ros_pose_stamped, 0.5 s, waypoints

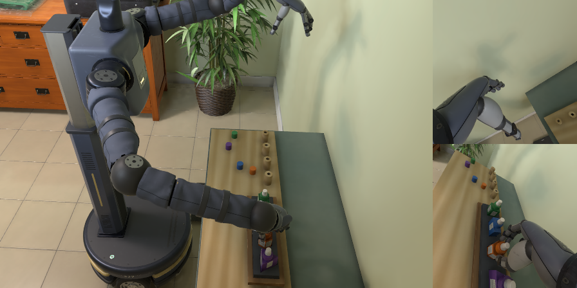R 541 -484 104, 0 0 -100, 53 85 0, 32, tips 15 23 124, 24 70 126, 7 71 125, -10 40 66, -21 39 59. L 625 76 451, 0 0 -100, -100 0 0, 96, tips 15 12 123, 21 -106 124, 4 -106 125, -13 -107 122, -28 -104 102. Base. Camera 399 -1105 985, -1 75 -66, 100 3 2
right_pose: {position: {x: 0.5408, y: -0.4842, z: 0.1044}, orientation: {x: -0.276, y: -0.961, z: 0.001, w: 0.001}}
right_gripper: {position: 0.0324}
right_thumb: {thumb_x: 0.0150, thumb_y: 0.0234, thumb_z: 0.1243}
right_index: {index_x: 0.0239, index_y: 0.0705, index_z: 0.1255}
right_middle: {middle_x: 0.0067, middle_y: 0.0710, middle_z: 0.1252}
right_ring: {ring_x: -0.0097, ring_y: 0.0399, ring_z: 0.0659}
right_little: {little_x: -0.0210, little_y: 0.0393, little_z: 0.0594}
left_pose: {position: {x: 0.6247, y: 0.0756, z: 0.4505}, orientation: {x: -0.707, y: 0.707, z: 0.000, w: 0.000}}
left_gripper: {position: 0.0960}
left_thumb: {thumb_x: 0.0151, thumb_y: 0.0120, thumb_z: 0.1231}
left_index: {index_x: 0.0211, index_y: -0.1057, index_z: 0.1242}
left_middle: {middle_x: 0.0040, middle_y: -0.1062, middle_z: 0.1253}
left_ring: {ring_x: -0.0125, ring_y: -0.1069, ring_z: 0.1215}
left_little: {little_x: -0.0281, little_y: -0.1044, little_z: 0.1022}
base: {forward: 0.0000, left: 0.0000, turn_left: 0.000}

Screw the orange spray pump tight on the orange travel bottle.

right_pose: {position: {x: 0.5413, y: -0.4829, z: 0.1052}, orientation: {x: -0.063, y: -0.998, z: -0.002, w: -0.001}}
right_gripper: {position: 0.0196}
right_thumb: {thumb_x: 0.0150, thumb_y: 0.0306, thumb_z: 0.1234}
right_index: {index_x: 0.0230, index_y: 0.0639, index_z: 0.1246}
right_middle: {middle_x: 0.0066, middle_y: 0.0661, middle_z: 0.1242}
right_ring: {ring_x: -0.0097, ring_y: 0.0398, ring_z: 0.0656}
right_little: {little_x: -0.0214, little_y: 0.0393, little_z: 0.0588}
left_pose: {position: {x: 0.6251, y: 0.0760, z: 0.4504}, orientation: {x: -0.707, y: 0.707, z: 0.000, w: 0.000}}
base: {forward: 0.0001, left: 0.0000, turn_left: 0.000}
